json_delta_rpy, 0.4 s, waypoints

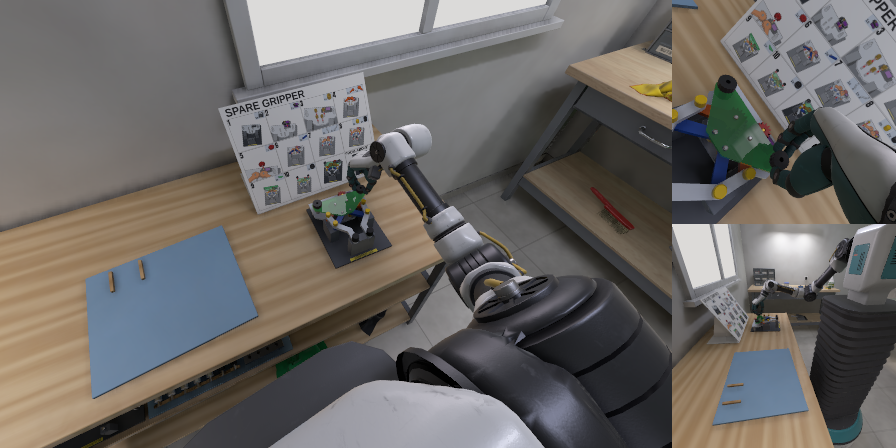R 513 -404 889, -1 0 -100, 95 33 -1, 17, tips 14 30 124, 24 62 126, 6 63 125, -10 40 59, -21 40 53. Base. Head -31 53. Camera 60 -44 1493, 51 -31 -80, -52 -85 0

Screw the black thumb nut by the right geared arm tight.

{"arm": {"position": {"x": -0.2, "y": -1.3, "z": -0.9}, "rotation": {"roll": -0.2, "pitch": 0.1, "yaw": -49.1}, "grip": 0.03, "thumb": {"thumb_x": 3.4, "thumb_y": 16.6, "thumb_z": -5.0}, "index": {"index_x": -2.1, "index_y": -11.0, "index_z": -3.8}, "middle": {"middle_x": -0.3, "middle_y": -9.7, "middle_z": -3.9}, "ring": {"ring_x": 0.0, "ring_y": 1.4, "ring_z": -2.2}, "little": {"little_x": 0.2, "little_y": 0.7, "little_z": -1.0}}, "head": {"pan": 0.1, "tilt": 0.0}}
